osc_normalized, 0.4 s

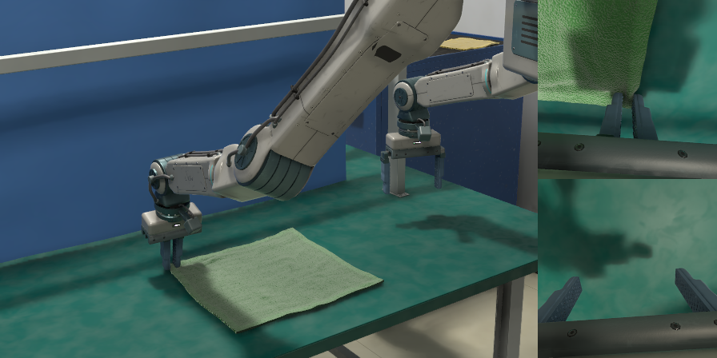R 690 63 91, 0 0 -100, 0 100 0, 110. L 594 614 17, 23 8 -97, -31 95 0, 11. Camera -845 649 671, 93 -16 -32, -18 -98 -4

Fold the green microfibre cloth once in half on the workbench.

[0.000, 0.000, 0.000, 0.000, 0.000, 0.000, -1.00, 0.020, -0.059, 0.001, -0.002, -0.004, -0.001, 0.91]
